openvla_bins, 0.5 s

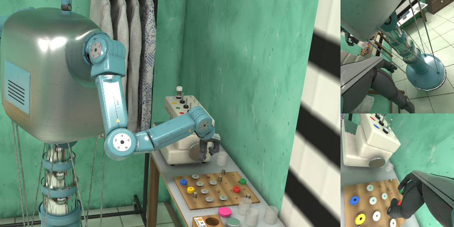R 138 164 1806, -6 91 40, 63 -28 73, 18, tips 17 24 106, 17 70 107, 7 43 74. L -517 34 2173, -13 88 45, -61 -43 67, 96, tips 15 12 123, 21 -106 124, 4 -106 125. Base. Camera 1752, 6 -92 -40

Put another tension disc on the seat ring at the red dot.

132 206 100 128 128 128 47 128 128 128 128 128 128 128 128 128 128 128 128 128 128 128 255 128 128 128 128 128 128 128 128 128 128 128 128
